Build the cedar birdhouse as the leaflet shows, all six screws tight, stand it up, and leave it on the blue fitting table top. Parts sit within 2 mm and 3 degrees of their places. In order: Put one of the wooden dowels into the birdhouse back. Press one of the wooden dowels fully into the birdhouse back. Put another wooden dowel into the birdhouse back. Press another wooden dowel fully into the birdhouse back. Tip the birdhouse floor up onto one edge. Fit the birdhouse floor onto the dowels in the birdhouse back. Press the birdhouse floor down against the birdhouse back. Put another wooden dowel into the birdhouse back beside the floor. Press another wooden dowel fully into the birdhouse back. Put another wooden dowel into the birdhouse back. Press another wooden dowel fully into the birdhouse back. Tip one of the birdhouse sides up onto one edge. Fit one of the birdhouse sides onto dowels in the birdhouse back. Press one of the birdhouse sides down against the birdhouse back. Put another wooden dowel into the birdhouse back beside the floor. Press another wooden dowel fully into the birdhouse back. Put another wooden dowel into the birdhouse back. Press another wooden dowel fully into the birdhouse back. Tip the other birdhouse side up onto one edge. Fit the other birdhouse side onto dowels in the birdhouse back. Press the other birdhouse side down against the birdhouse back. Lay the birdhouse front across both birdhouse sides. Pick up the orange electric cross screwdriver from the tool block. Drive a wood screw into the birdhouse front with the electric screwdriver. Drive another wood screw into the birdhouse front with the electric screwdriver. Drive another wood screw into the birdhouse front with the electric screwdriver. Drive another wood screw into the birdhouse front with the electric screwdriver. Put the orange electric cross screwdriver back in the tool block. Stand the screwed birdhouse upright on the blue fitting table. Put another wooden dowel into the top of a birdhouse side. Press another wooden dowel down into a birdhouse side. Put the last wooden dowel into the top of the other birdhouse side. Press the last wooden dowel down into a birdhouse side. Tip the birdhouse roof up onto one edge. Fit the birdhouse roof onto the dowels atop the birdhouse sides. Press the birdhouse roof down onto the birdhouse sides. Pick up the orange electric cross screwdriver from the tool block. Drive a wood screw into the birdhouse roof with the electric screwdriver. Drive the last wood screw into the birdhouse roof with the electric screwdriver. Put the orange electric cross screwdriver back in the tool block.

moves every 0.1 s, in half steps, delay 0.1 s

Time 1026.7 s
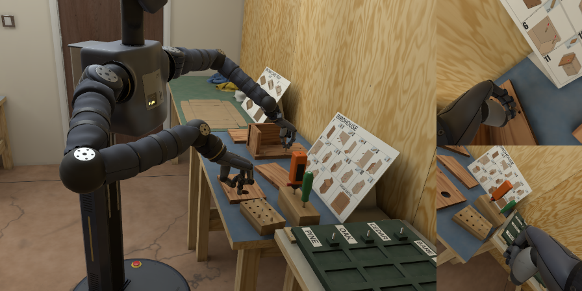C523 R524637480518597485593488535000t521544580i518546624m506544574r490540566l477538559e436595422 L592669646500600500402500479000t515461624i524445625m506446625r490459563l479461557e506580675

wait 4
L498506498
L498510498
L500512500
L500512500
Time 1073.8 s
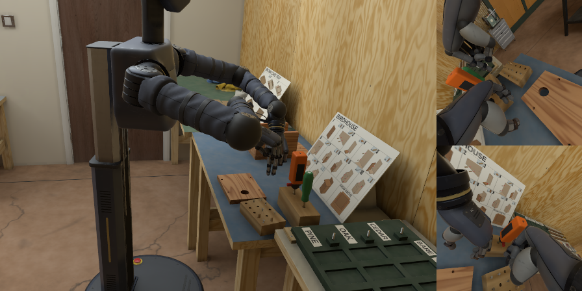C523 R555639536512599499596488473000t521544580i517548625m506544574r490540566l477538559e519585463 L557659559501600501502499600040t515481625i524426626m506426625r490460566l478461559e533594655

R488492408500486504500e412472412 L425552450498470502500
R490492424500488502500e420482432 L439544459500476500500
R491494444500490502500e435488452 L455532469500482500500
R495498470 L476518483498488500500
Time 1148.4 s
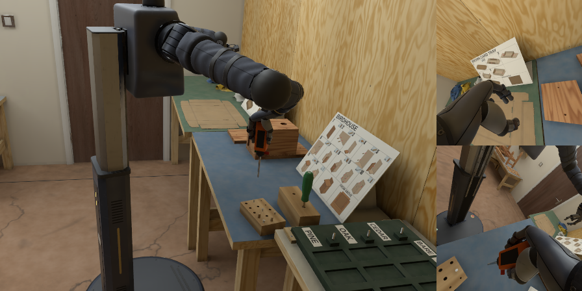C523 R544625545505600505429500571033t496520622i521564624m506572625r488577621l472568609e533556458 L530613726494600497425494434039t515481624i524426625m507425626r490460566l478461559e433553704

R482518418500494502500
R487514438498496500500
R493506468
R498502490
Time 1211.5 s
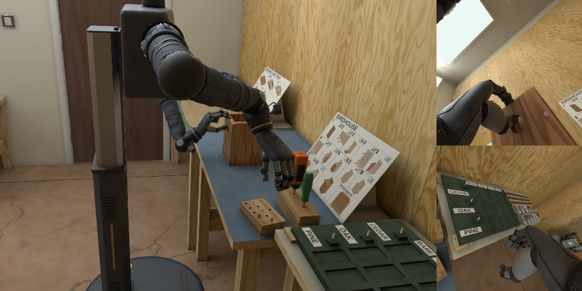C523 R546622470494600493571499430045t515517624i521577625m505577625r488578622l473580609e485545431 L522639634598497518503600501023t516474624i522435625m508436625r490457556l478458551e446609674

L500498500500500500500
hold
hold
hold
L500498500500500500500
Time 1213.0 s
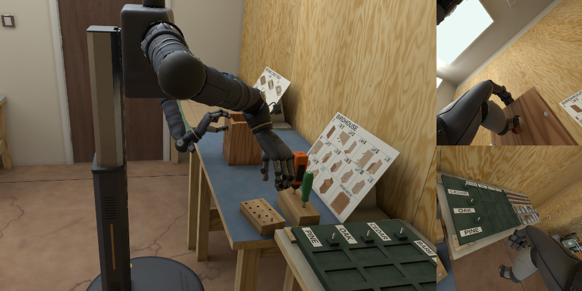C523 R546622470494600493571499430045t515517624i521577625m505577625r488578622l473580609e485545431 L521639634598496518503600501029t516478625i522433625m508433626r490457556l478458551e446609675

Lt500504500i501495501m499494500r500502504l500501503
Lt499501500i501498500r500502507l501503504
L494502500t499498500i501500500m498500500l501501505
L482506500498500502500e482502498
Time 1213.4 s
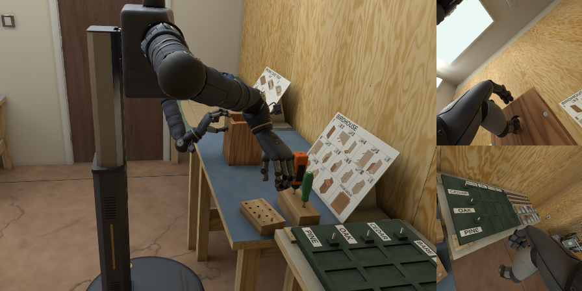C523 R546622470494600493571499430045t515517624i521577625m505577625r488578622l473580609e485545431 L521639634598497518503600501039t515481624i523428625m507427626r490459561l479461554e446609675

L470508497498498504500t500498500r500500502l500500503e468504495
L462504495r500500502e462502493
L464502493500500500500r500500502l500500502e464502493
L468502493e470500493
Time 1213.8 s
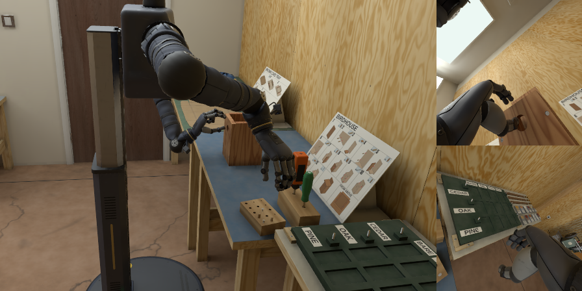C523 R546622470494600493571499430045t515517624i521577625m505577625r488578622l473580609e485546431 L515640633598499519501600500036t515479624i523428625m506427625r490459565l478461558e441610674

L480500496e480500496
hold
L500500500
hold
hold
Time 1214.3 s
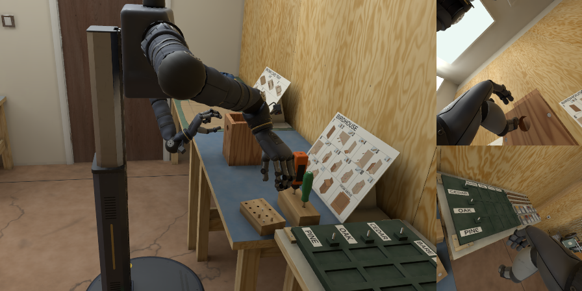C523 R546622470494600493571499430045t515517624i521577625m505577625r488578622l473580609e485545431 L512640633598498518502600500036t515479624i523428625m506427625r490459566l478461559e436610673

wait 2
B500500499
B498500493
B494500483
B489500470
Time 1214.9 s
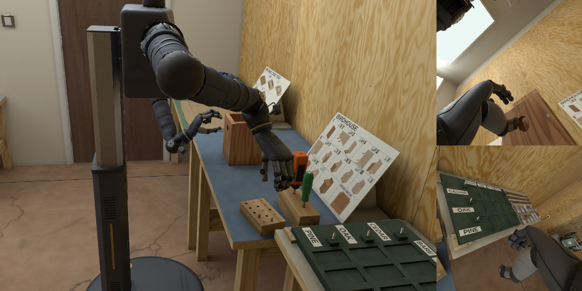C523 R545622469494600493570499429045t515517624i521577625m505577625r488578622l473580609e484545431 L512640632599498517502600500036t515479624i523428625m506427625r490459566l478461559e437610673

R494498496 B485501459
L496498498 B482501449
B479501441
R498500500 B476501433
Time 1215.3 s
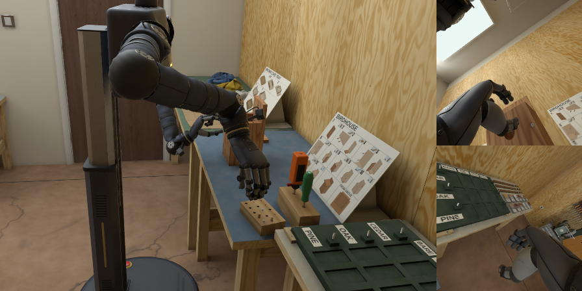C523 R525622455493600494561499421045t515517624i521577625m505577625r488578622l473580609e463545426 L513640621600498505502600500036t515479624i523428625m506427625r490459566l478461559e443610672

L500500500 B473502426
B472502422
B471502421
B471502421
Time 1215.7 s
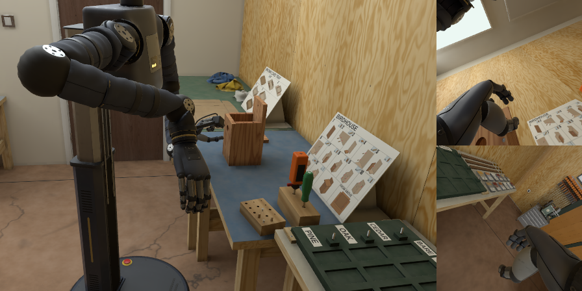C523 R488622438492600496542499409045t515517624i521577625m505577625r488578622l473580609e422545423 L513640603598498483502600500036t515479624i523428625m506427625r490459566l478461559e455610668

B472502421
B473502424
B474502429
B476502436
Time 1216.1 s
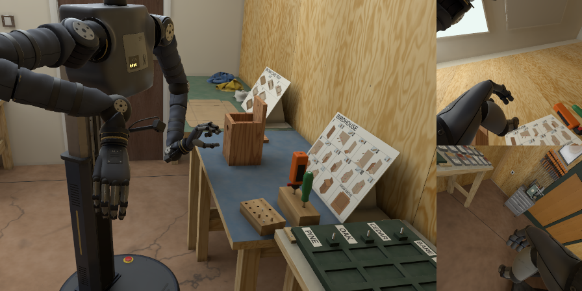C523 R446622430491600498520499402045t515517624i521577625m505577625r488578622l473580609e378545431 L508640584592498461502600499036t515479624i523428625m506427625r490459566l478461559e466610660

B480501444
B483501454
B487501464
R506500500 B491501474
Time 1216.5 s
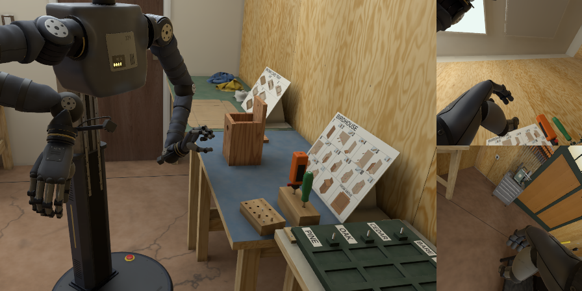C523 R416622430491600499504499400045t515517624i521577625m505577625r488578622l473580609e347545442 L502640573585498447502600499036t515479624i523428625m506427625r490459566l478461559e474610654

B495501487
R506500500 L502500502
hold
hold
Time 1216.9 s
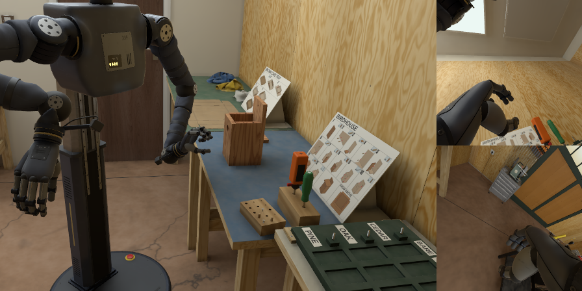C523 R410622431491600499501499400045t515517624i521577625m505577625r488578622l473580609e339545447 L500640571583498444501600499036t515479624i523428625m506427625r490459566l478461559e475610652

R500500500
hold
hold
R500500500 L506498488504498506500t500496500i501504500m500505500
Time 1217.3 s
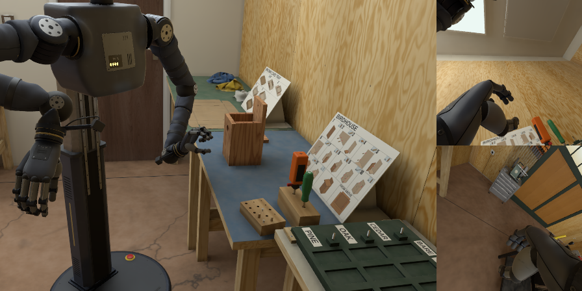C523 R411622431491600499501499400045t515517624i521577625m505577625r488578622l473580609e340545446 L501640571583498444501600499036t515479624i523428625m506427625r490459566l478461559e475610652

L517498476508498514500
L527496463511496524500i500504500m500505500
L531494455513496528500t500497500i500505500m500505500
L531494451515496530500t500497500
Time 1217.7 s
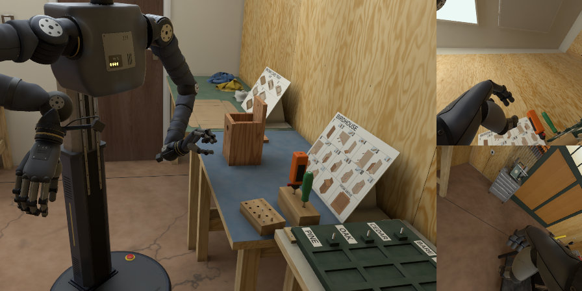C523 R411622431491600499501499400045t515517624i521577625m505577625r488578622l473580609e340545446 L505640565583512446489599505027t515475624i524432625m506433625r490459566l478461559e476609652

L533494449515494532500i500503500
L533494449515494532500t500497500
L535494447515496532500i500502500m500502500
L535494447517496532500t501490498i499506499m500506498r500500498l501500499
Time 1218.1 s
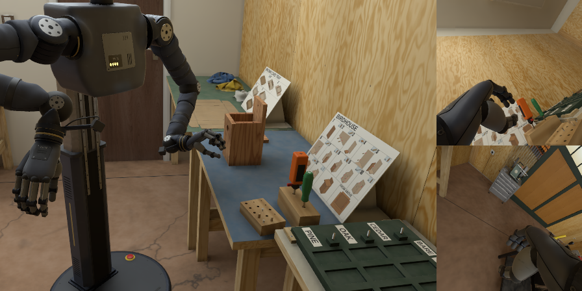C523 R411622431491600499501499400045t515517624i521577625m505577625r488578622l473580609e340545446 L512640554579537452466593515021t515472624i524436625m506436625r490459566l478461559e479608652

L535494449517496532500t500498500i500501500m500501500r500501500l501500500
L535494449515494532500i500498500m500498500e519508472
L535494449515494532500t499504501
L535496447515496532500r500500501l500500501
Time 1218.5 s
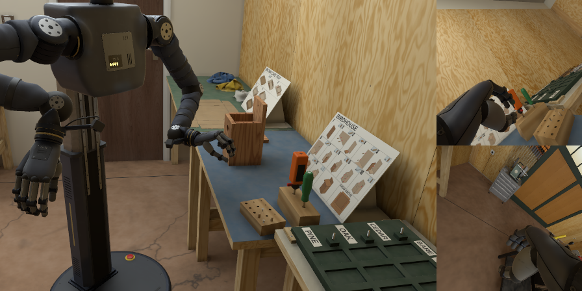C523 R411622431491600499501499400045t515517624i521577625m505577625r488578622l473580609e340546446 L519640543570560460444580523016t516469624i524437625m506437625r490460565l479461559e482610647

L535496447517496532500
L535494447517494532500
L535496447515494534500e531506437
L537498449515496534500e538500433
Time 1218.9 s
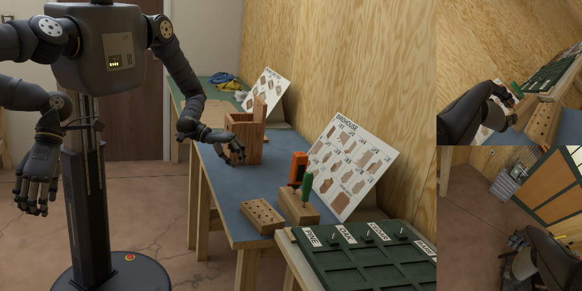C523 R411622431491600499501499400045t515517624i521577625m505577625r488578622l473580609e340546446 L526639532554579471427561529019t515470624i524436625m506436625r490460566l479461560e486613637

L537502449515496532500e534500429
L537516447515496532500e528500425
L535532447515496532500e524498421
L537550447517494532500
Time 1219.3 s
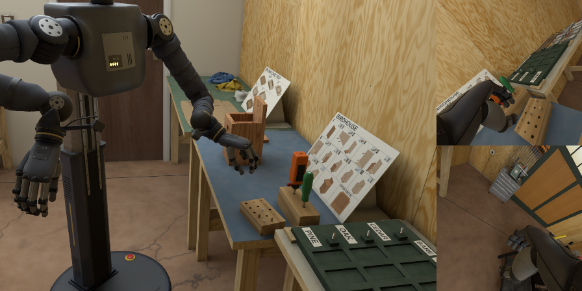C523 R411622431491600499501499400045t515517624i521577625m505577625r488578622l473580609e340546446 L533642521534592482414539532019t515470624i524436625m506436625r490460566l479461560e493613622

L537566449517494532500
L537572449515494532500
L535572451513496530500
L529560459511496524500
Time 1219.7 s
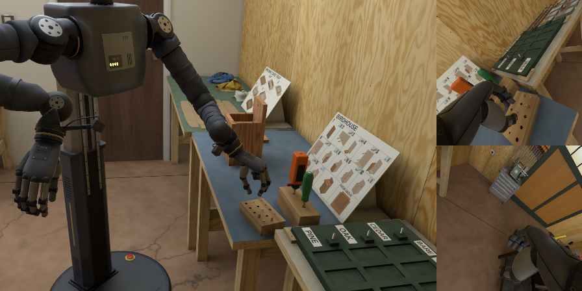C523 R411622431491600499501499400045t515517624i521577625m505577625r488578622l473580609e339546446 L540656511512599495406513532019t515470624i524436625m506436625r490460566l479461560e496612604

L523544471510496518500
L512524484504498510500
hold
hold
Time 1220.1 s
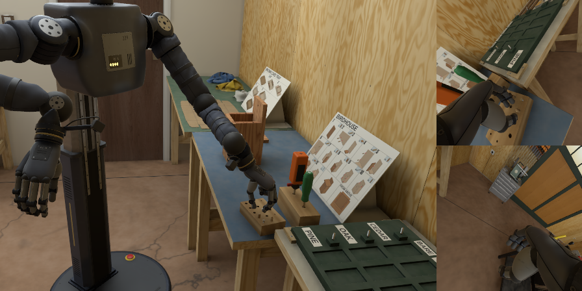C523 R411622431491600499501499400045t515517624i521577625m505577625r488578622l473580609e339546446 L544664505500600500405500530019t515470624i524436625m506436625r490460566l479461560e497609591

hold
hold
hold
hold
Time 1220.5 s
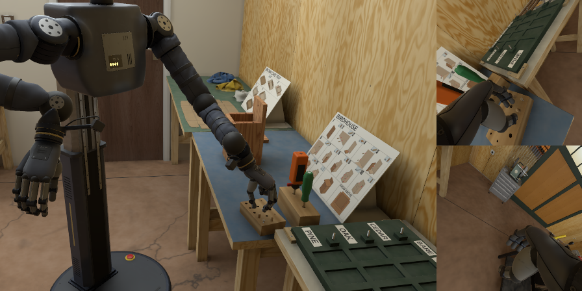C523 R411622431491600499501499400045t515517624i521577625m505577625r488578622l473580609e339546446 L544664505500600500405500530019t515470624i524436625m506436625r490460566l479461560e497609591

L500508500
L502516500
L502522500
L500524498
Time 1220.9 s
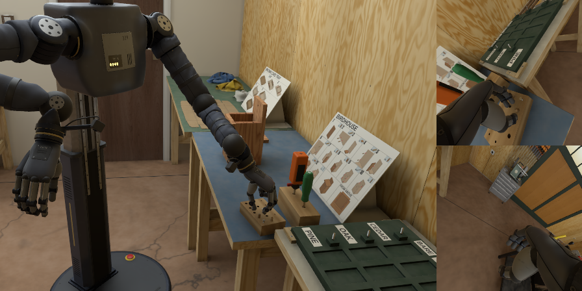C523 R411622431491600499501499400045t515517624i521577625m505577625r488578622l473580609e340546446 L544667505500600500405500530019t515470624i524436625m506436625r490460566l479461560e496609591

L500522498502500500500
L500518500
hold
hold
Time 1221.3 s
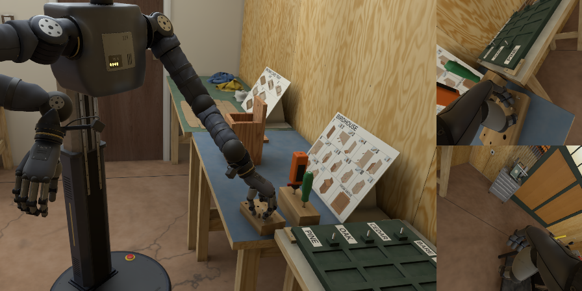C523 R411622431491600499501499400045t515517624i521577625m505577625r488578622l473580609e339546446 L544671505500600501405500530019t515470624i524436625m506436625r490460566l479461560e495610589

L500500500
Lt500495500i500504500m500504500e506496502
hold
Li500504500m500504500
Lt500496500i500504500m500504500
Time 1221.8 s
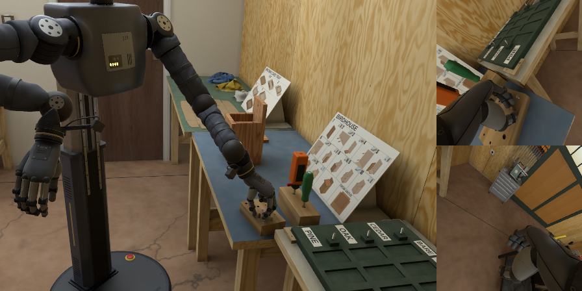C523 R411622431491600499501499400045t515517624i521577625m505577625r488578622l473580609e339546446 L544671505501600501405500530013t515467624i524439625m506439625r490460566l479461560e496609589

Li500504500m500504500
Lt500496500i500505500m500504500
Lt500496500i500505500m500504500
Lt500496500i500505500m500504500
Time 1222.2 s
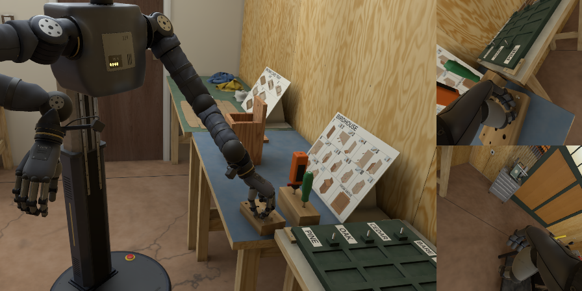C523 R411622431491600499501499400045t515517624i521577625m505577625r488578622l473580609e339546446 L544671505500600501405500530005t515463624i524444625m506444625r490460566l479461560e496609589

Lt500501500i499500500m500505500
Lt500497499i499502499m500500499r500500499l500500499
L500498500r500500498l500500498
L500490500t501495499i500503499m500499500r500500497
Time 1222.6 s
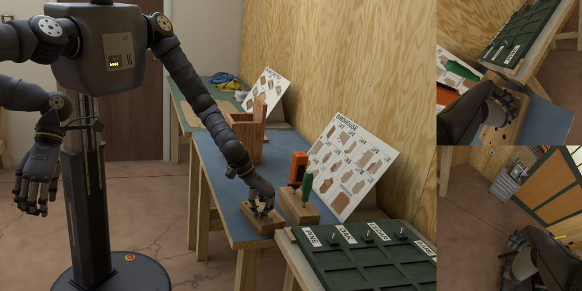C523 R411622431491600499501499400045t515517624i521577625m505577625r488578622l473580609e339546446 L544671505500600500405500530001t515463625i524445626m506448625r490460566l479461560e496609589

L500480500t501496499l500500498
L500472502r500499498
L500464510500498502500i499503499
L501454522500492504500
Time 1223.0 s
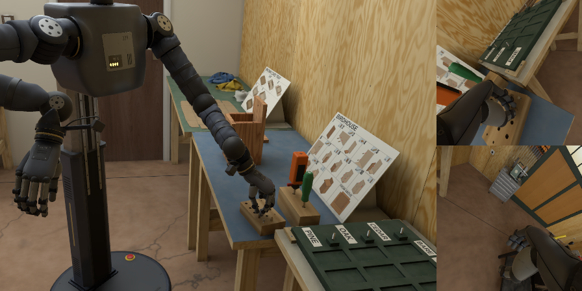C523 R411622431491600499501499400045t515517624i521577625m505577625r488578622l473580609e339546446 L544667505500600501405500530000t515461624i524446625m506447625r490460563l479461557e497609590

L501446544498486508500
L500440566498478512500
L502438582500472514500
L500436588500470516500e515494556
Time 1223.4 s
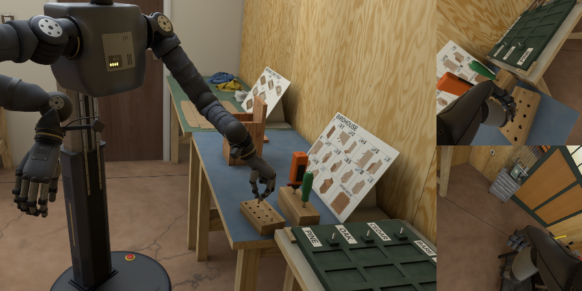C523 R411622431491600499501499400045t515517624i521577625m505577625r488578622l473580609e339546446 L544656514495600499402496521000t515461624i524446625m506447625r490459563l479461557e499609598

L500436592500468516500
L500436592500468516500
L500438592500468518500
L500438592500468518500
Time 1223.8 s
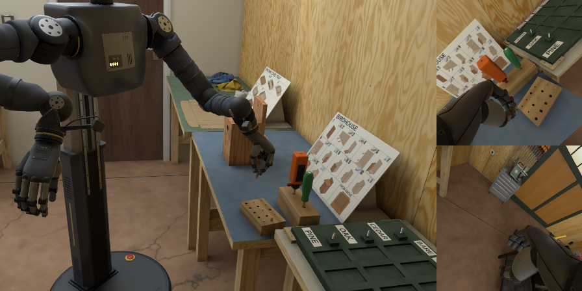C523 R411622431491600499501499400045t515517624i521577625m505577625r488578622l473580609e340545446 L544643533485599495401485498000t515461624i524446625m506447625r490459563l479461557e501608610

L500438592500468518500
L500438592500470516500
L500446596502468514500e511480554
L498458600502468514500e526454583
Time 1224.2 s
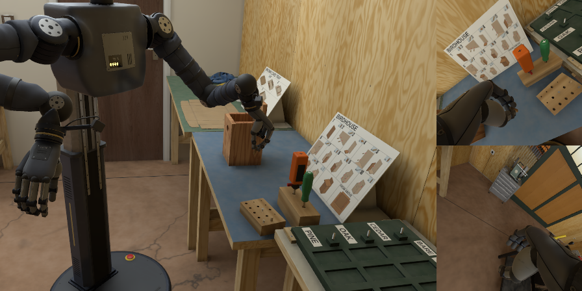C523 R411622431491600499501499400045t515517624i521577625m505577625r488578622l473580609e339545446 L543629552475596489406473477000t515461624i524446625m506447625r490459563l479461557e501607620

L498472604504468512500e526438603
L497486610506466508500e510440604
L497496612506466506500e498436606
L495498612506466506500e493420610
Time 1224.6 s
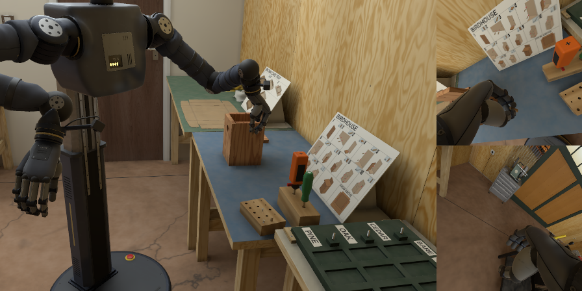C523 R411622431491600499501499400045t515517624i521577625m505577625r488578622l473580609e339545446 L542623573471595485417468455000t515461624i524446625m506447625r490459563l479461557e505596639

L495496612506466506500e491400608
L495498610506466504500e486386602
L495500612506466504500e478384588
L495500612506466504500e472376575
